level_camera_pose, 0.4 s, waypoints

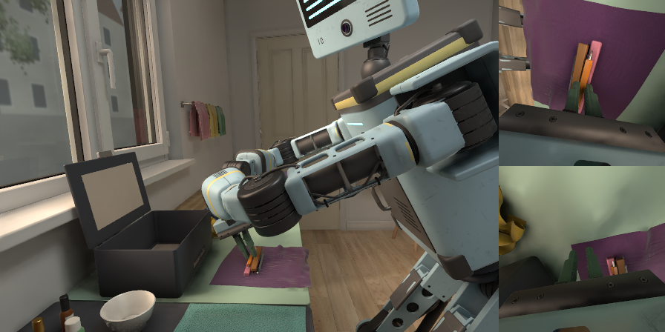R -47 351 919, 1 100 1, 97 0 -25, 18. L -17 360 802, 37 93 -5, -91 38 16, 11. Base. Camera 389, -1 14 99, 100 5 0
R488588480501600501597500475018 L496590450537593495409538516011 B500500500

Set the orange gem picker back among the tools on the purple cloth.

R488588480500600501597500475018 L496590450537593496408537515026
